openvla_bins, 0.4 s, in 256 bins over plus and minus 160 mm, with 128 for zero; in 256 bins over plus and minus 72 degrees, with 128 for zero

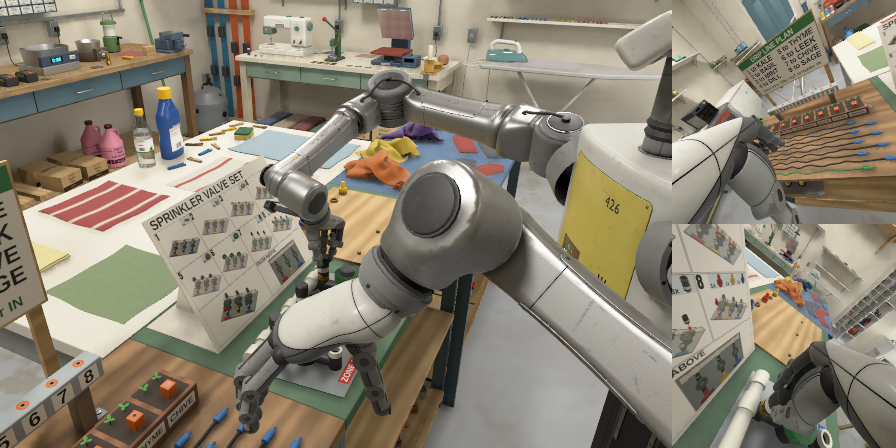R -30 79 1239, 0 89 45, 44 -40 80, 18, tips 16 33 134, 27 65 136, 7 67 135, -11 46 60. L -17 170 518, 0 89 46, 100 -1 4, 104, tips 9 10 133, 25 -112 135, 7 -113 135, -11 -113 131. Base. Camera 1567, 1 -89 -46

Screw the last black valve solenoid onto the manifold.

129 128 129 127 198 163 8 128 128 128 128 128 128 128 128 128 128 128 128 128 128 128 128 128 128 255 128 128 128 128 128 128 128 128 128 128 128 128 128 128 128
